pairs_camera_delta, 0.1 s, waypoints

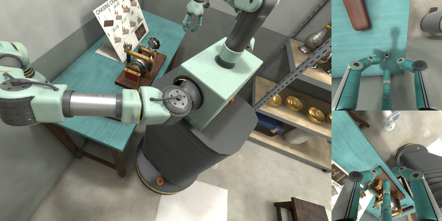R 136 -481 935, -18 53 83, 10 85 -52, 28, tips 0 -22 147, 19 11 147, -19 11 147. L -545 -56 716, -18 53 83, 11 85 -52, 32, tips 0 24 146, 21 -12 146, -21 -12 147. Base. Camera 1522, 18 -53 -83

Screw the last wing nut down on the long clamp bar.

R: position x=+0 y=+0 z=+1 thumb thumb_x=+0 thumb_y=+0 thumb_z=-1 index index_x=-1 index_y=-1 index_z=+0 middle middle_x=+0 middle_y=+0 middle_z=+0 | L: position x=-1 y=+19 z=+30 rotation rx=-0.1 ry=+0.3 rz=+0.5 grip=-1 thumb thumb_x=+0 thumb_y=+0 thumb_z=+1 index index_x=+0 index_y=+0 index_z=+0 middle middle_x=+0 middle_y=+0 middle_z=+0 | base forward=+0 left=+0 turn_left=+0.0
